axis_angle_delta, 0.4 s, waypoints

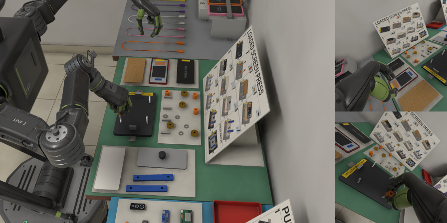R 399 -49 73, -1 0 -100, 100 0 -1, 9, tips 15 35 124, 24 59 125, 6 59 125, -10 43 56, -22 41 51. L 468 301 157, -7 -32 -95, -98 19 1, 29, tips 15 -25 124, 23 -68 125, 6 -68 125, -10 -40 67, -22 -39 60. Base. Camera 607 -860 934, -3 69 -73, 100 6 1

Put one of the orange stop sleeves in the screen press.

right position: -0.1 0.0 -0.4; gripper: 0.0; thumb: 0.0 0.9 -0.3; index: -0.1 -0.4 -0.1; middle: 0.0 -0.4 -0.2; ring: 0.0 0.0 0.0; little: 0.0 0.0 0.0
left position: 0.0 0.0 0.0; gripper: 2.8; thumb: 0.0 0.0 0.0; index: 0.0 0.0 0.0; middle: 0.0 0.0 0.0; ring: 0.0 0.0 0.0; little: 0.0 0.0 0.0
base: 0.0 0.0 0.0
